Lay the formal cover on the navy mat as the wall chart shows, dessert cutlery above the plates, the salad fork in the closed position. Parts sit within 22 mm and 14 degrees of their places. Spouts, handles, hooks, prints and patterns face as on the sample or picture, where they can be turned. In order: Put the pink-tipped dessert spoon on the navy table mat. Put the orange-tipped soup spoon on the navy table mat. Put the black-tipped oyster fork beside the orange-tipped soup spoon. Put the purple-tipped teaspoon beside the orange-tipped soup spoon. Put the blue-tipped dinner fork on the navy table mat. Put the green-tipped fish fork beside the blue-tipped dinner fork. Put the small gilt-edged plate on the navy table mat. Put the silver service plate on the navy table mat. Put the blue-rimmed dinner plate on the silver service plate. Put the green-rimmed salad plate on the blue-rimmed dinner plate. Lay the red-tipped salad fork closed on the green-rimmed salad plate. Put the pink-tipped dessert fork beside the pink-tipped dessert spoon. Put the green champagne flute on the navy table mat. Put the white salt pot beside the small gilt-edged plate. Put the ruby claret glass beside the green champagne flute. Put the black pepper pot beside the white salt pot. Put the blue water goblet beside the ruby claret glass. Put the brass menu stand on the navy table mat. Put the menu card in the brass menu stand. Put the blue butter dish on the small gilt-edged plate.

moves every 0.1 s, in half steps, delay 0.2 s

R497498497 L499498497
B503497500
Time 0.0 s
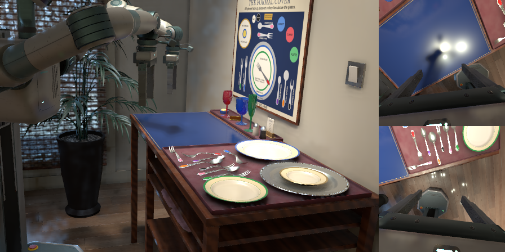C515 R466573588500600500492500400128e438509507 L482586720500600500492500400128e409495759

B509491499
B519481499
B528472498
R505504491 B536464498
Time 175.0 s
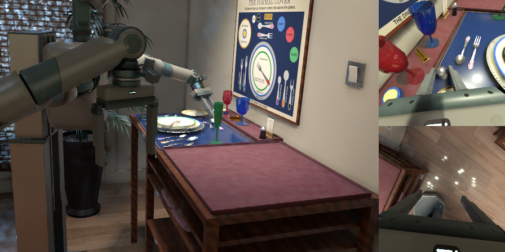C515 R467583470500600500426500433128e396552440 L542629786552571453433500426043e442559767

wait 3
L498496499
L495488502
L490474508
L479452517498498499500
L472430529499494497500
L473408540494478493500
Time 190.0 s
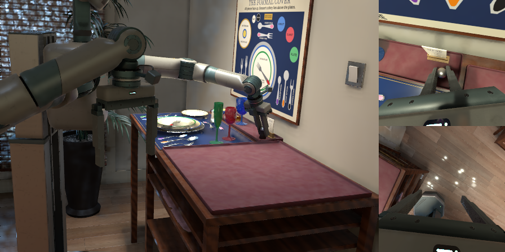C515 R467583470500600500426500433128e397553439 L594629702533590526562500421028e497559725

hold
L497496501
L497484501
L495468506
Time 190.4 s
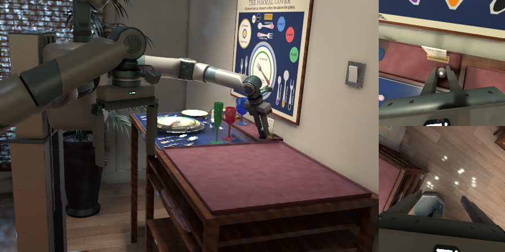C515 R467583470500600500426500433128e397553439 L595630702533590527562500421028e497559725

L483448523
L467434549498502499500
L444436584498504499500e442464579
L425448617499506502500
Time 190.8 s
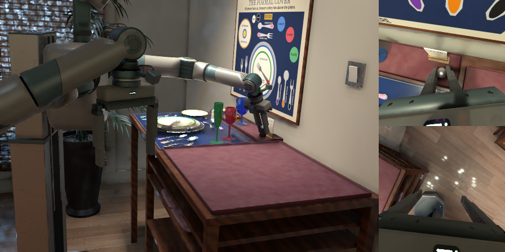C515 R467583470500600500426500433128e397553439 L594625704534590527561500421028e495556728

L411462638499510502500
L405476646499510502500
L403486649500512500500
L401494650500512500500e376492595
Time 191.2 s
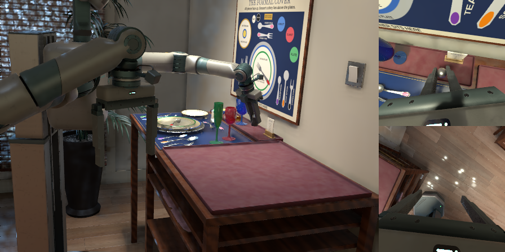C515 R467583470500600500426500433128e397553440 L582617721534591525558500419028e480552745

Re504496500 L401500650500512500500
L401504650500512500500
L402510649499510502500
L404520648500510500500
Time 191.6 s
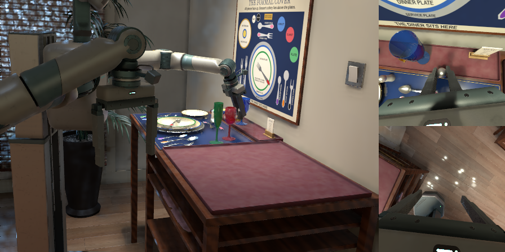C515 R467583470500600500426500433128e397553439 L567616745536590523553500415028e460550760

L413532634500508500500
L426542616500506500500
L445550583
L465554552
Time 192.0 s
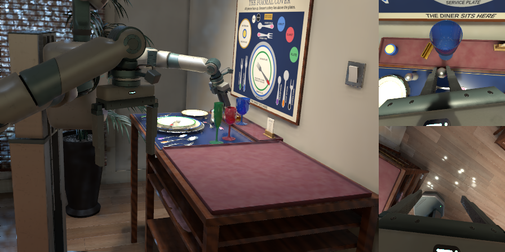C515 R467583470500600500426500433128e397553439 L553620768537591520548500412028e442551767

L481546527
L491536511
L495522502
hold
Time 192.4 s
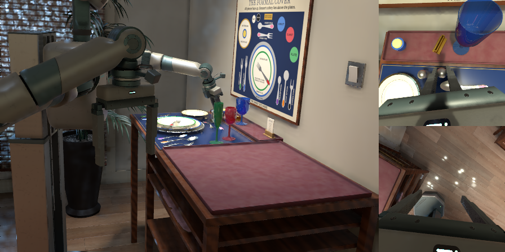C515 R467583470500600500426500433128e397553439 L547628776537591520547500412028e438553768

hold
hold
hold
hold
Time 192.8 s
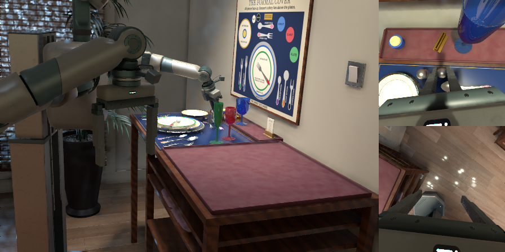C515 R467583470500600500426500433128e397553440 L547630777537591520547500412028e438554768

hold
L499496497
L500496496
hold
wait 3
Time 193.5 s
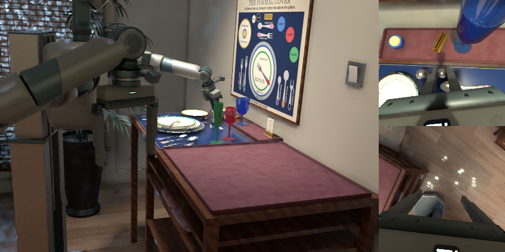C515 R467583470500600500426500433128e397553439 L547630776537591520547500412028e439554768

L498498499500502500515
hold
hold
hold
hold
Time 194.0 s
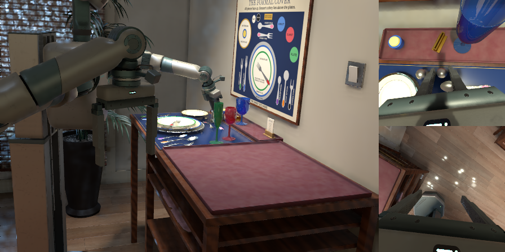C515 R467583470500600500426500433128e397553439 L547630776537591519547500412043e439554768

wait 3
L496490500
L492478499
L489454495501500498500
L485426489502504496500
L490400484503516493500
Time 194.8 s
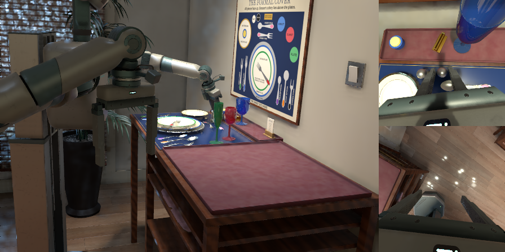C515 R467583470500600500426500433128e397553439 L547628776537591519547500412043e438553768

L504380477507534484500
L526370472509550476500
L549368470509562471500
L565378468505564469500
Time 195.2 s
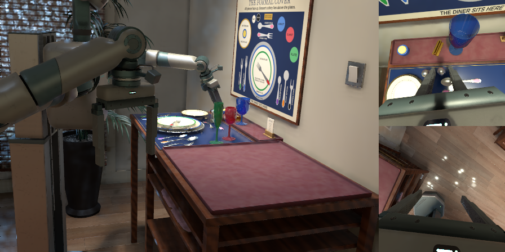C515 R467583470500600500426500433128e397553440 L547610773546587516533500406043e431550770

L574400468504556471500
L571434475502542477500
L561468482500526485500e536496494
L542492490e529498494
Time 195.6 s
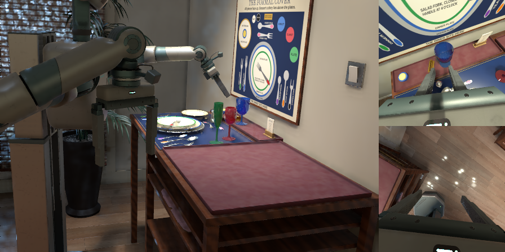C515 R467583470500600500426500433128e397553439 L558594768562579501502500400043e432548770

L524500496e519498498
L509502500501502498500e509500500
hold
L498498499
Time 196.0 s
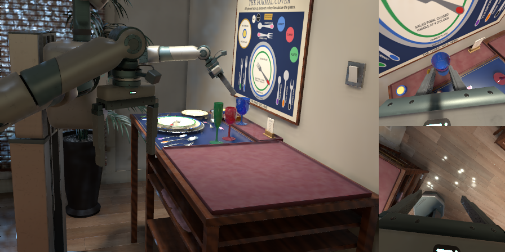C515 R467583470500600500426500433128e397553440 L563593767564577498497500400043e435548769

hold
hold
L498498499500500500540
L498498499500500500540
L498498499500500500530
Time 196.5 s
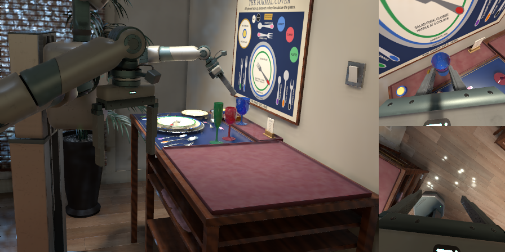C515 R467583470500600500426500433128e397553439 L563593767564577498496500400048e435548769

hold
hold
hold
hold
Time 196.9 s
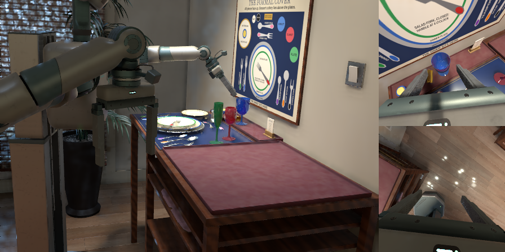C515 R467583470500600500426500433128e397553439 L563593767564577498496500400094e435548769

hold
L504504500
L513514501
L530534501
L550558501
L564574500
L567580498
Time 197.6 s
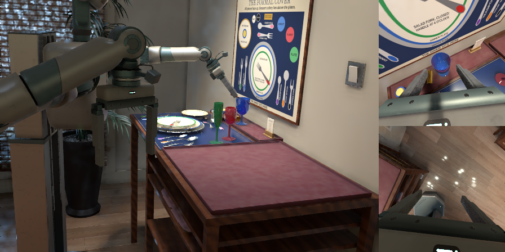C515 R467583470500600500426500433128e397553439 L566596767564577497496500400094e439549768

L560572499
L549558498
L536544499
L524530500
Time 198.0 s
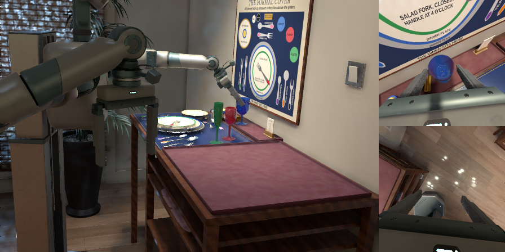C515 R467583470500600500426500433128e397553439 L577609767564577497496499400094e450554764

L513518500
hold
hold
hold
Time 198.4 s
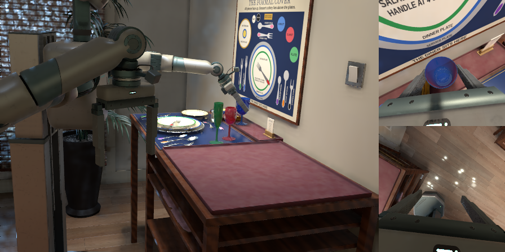C515 R467583470500600500426500433128e397553440 L581614766564577497496500400094e453555763

hold
L498498499500500500496
hold
L500498500500500500496
hold
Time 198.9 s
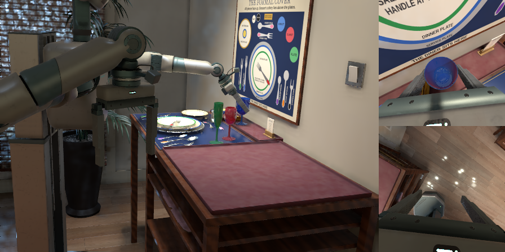C515 R467583470500600500426500433128e397553440 L581614766564577498496500400090e453555763

L498498499501500498496
hold
L498498499500500500496
hold
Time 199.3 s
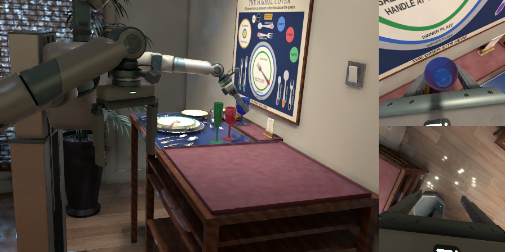C515 R467583470500600500426500433128e397553439 L581614766564577498496500400081e453556763

L497498501500500500496
hold
L497498501500500500496
hold
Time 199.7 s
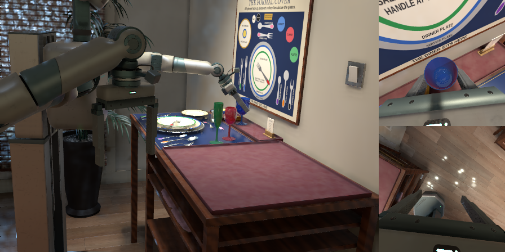C515 R467583470500600500426500433128e397553439 L581614766564577498496500400073e453556763

L498498499500500500496
hold
hold
hold
